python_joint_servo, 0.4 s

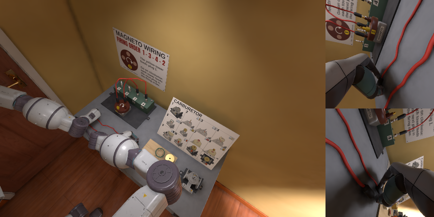R joints 111 4 -116 106 40 -107 85, 613 76 18, 15 -63 -76, 98 17 5, 11, tips 19 37 153, 23 83 155, 9 54 93. L joints 102 73 -111 130 13 -93 69, 541 461 18, -6 64 -76, -99 -16 -5, 13, tips 18 -36 153, 23 -83 155, 9 -54 93. Torso joints 453. Base. Camera 454 -230 953, 45 34 -83, 68 -73 8
right.servo_j([1.935, 0.075, -2.022, 1.852, 0.701, -1.876, 1.481])
right.gripper.move(0.011)
right.move_thumb(0.019, 0.037, 0.153)
right.move_index(0.023, 0.083, 0.155)
right.move_middle(0.009, 0.054, 0.093)
left.servo_j([1.779, 1.277, -1.945, 2.271, 0.234, -1.623, 1.202])
left.gripper.move(0.013)
left.move_thumb(0.018, -0.036, 0.153)
left.move_index(0.023, -0.083, 0.155)
left.move_middle(0.009, -0.054, 0.093)
torso.move(0.453)
base.move(0.000, 0.000, 0.000)

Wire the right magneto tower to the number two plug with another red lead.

right.servo_j([1.933, 0.080, -2.022, 1.852, 0.700, -1.868, 1.480])
right.gripper.move(0.000)
right.move_thumb(0.021, 0.045, 0.153)
right.move_index(0.024, 0.073, 0.155)
right.move_middle(0.009, 0.054, 0.092)
left.servo_j([1.776, 1.279, -1.947, 2.264, 0.233, -1.610, 1.202])
left.gripper.move(0.000)
left.move_thumb(0.021, -0.045, 0.153)
left.move_index(0.024, -0.073, 0.155)
